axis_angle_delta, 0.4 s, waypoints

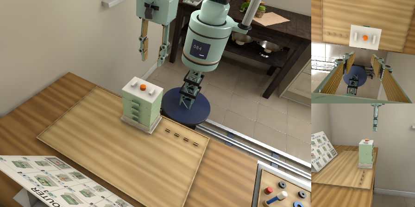R 721 -68 348, 0 0 -100, 0 -100 0, 60. Base. Camera 1316 220 784, -63 -26 -73, -47 88 9

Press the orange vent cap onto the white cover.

done
